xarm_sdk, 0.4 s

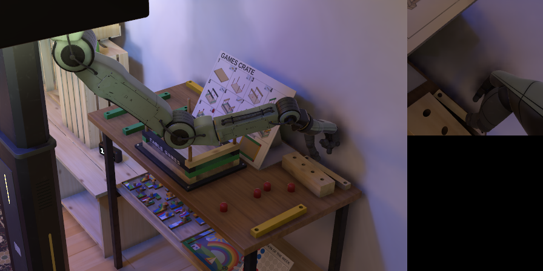R 784 -372 86, 17 -18 -97, 99 -2 17, 18, tips 20 30 149, 20 82 150, 8 52 90, -13 48 79. Base. Camera -658 -1615 1289, 51 68 -52, 80 -60 0
arm.set_servo_cartesian([784.3, -371.7, 86.3, 170.0, 10.1, 87.2])
arm.set_gripper_position(132)
arm.move_thumb(19.6, 30.1, 148.8)
arm.move_index(20.3, 81.9, 150.3)
arm.move_middle(8.1, 52.3, 89.8)
arm.move_ring(-13.4, 48.4, 79.3)
base.move(0.0, 0.0, 0.0)

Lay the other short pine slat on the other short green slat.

arm.set_servo_cartesian([783.1, -371.9, 69.2, 169.9, 10.1, 87.1])
arm.move_thumb(19.5, 30.2, 148.7)
arm.move_index(19.7, 82.3, 150.3)
arm.move_middle(8.1, 52.2, 89.9)
arm.move_ring(-13.4, 48.3, 79.3)
